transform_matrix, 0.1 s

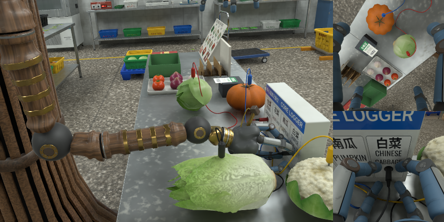R 773 -116 62, 94 6 -34, -19 -72 -67, 46, tips 0 -33 179, 33 0 179, 0 33 179, -33 0 178. L 665 385 456, 0 0 -100, 0 -100 0, 195, tips 0 110 179, 110 0 179, 0 -110 179, -110 0 179. Camera 479 -912 571, -7 91 -41, 100 5 -5
right matrix: 0.287 -0.194 0.938 0.773 -0.691 -0.720 0.062 -0.116 0.663 -0.667 -0.341 0.062; gripper: 0.046; thumb: 0.000 -0.033 0.179; index: 0.033 0.000 0.179; middle: 0.000 0.033 0.179; ring: -0.033 0.000 0.178
left matrix: 1.000 0.000 -0.002 0.665 0.000 -1.000 -0.002 0.385 -0.002 0.002 -1.000 0.456; gripper: 0.195; thumb: 0.000 0.110 0.179; index: 0.110 0.000 0.179; middle: 0.000 -0.110 0.179; ring: -0.110 0.000 0.179

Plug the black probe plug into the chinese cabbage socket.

right matrix: 0.288 -0.194 0.938 0.771 -0.690 -0.721 0.063 -0.116 0.664 -0.665 -0.342 0.061; gripper: 0.045; thumb: 0.000 -0.032 0.179; index: 0.032 0.000 0.179; middle: 0.000 0.032 0.178; ring: -0.032 0.000 0.178
left matrix: 1.000 0.000 -0.003 0.665 0.000 -1.000 -0.002 0.385 -0.003 0.002 -1.000 0.456
